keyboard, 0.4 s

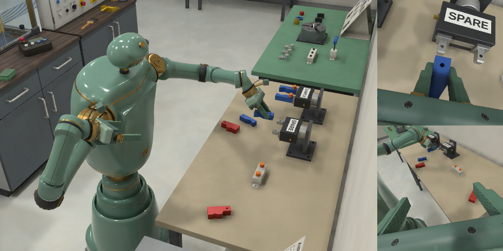R -215 845 1181, 72 43 55, 64 -10 -76, 110. L 344 1115 1673, 61 75 -25, -37 -1 -93, 26. Base. Camera 1240, -1 57 82, 100 1 0

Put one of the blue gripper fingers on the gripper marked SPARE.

L> d11 f23 s1 e1 x10
